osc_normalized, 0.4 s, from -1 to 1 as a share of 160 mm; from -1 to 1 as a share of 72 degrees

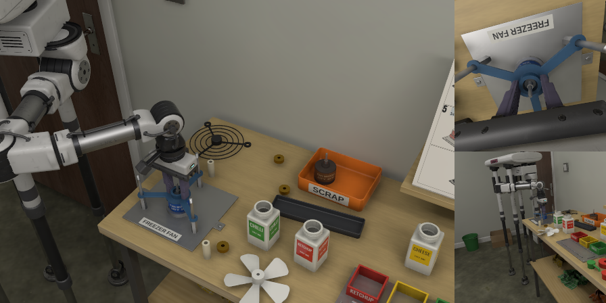R 565 -199 66, 0 0 -100, -92 40 0, 35. Base. Camera 883 -1124 998, -15 75 -64, 99 16 -5

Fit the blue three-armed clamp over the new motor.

[0.000, 0.000, 0.000, 0.000, 0.000, 0.000, 0.10, 0.000, 0.000, 0.000]
